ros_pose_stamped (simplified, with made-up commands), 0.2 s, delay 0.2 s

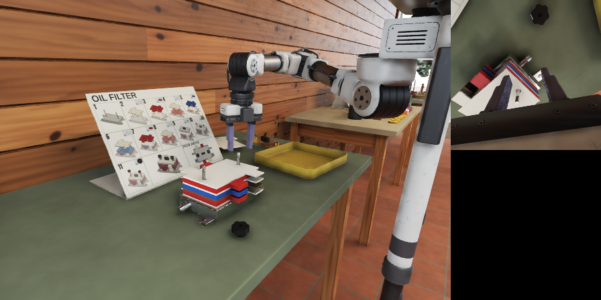R 550 178 122, 1 0 -100, -47 -88 0, 51. Base. Camera 96 832 346, 59 -76 -29, -79 -62 2
pose: {position: {x: 0.5504, y: 0.1778, z: 0.1221}, orientation: {x: 0.970, y: -0.243, z: 0.003, w: 0.001}}
gripper: {position: 0.0507}
base: {forward: 0.0000, left: 0.0000, turn_left: 0.000}

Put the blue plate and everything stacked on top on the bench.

pose: {position: {x: 0.4862, y: 0.2730, z: 0.1184}, orientation: {x: 0.997, y: -0.081, z: 0.002, w: 0.001}}
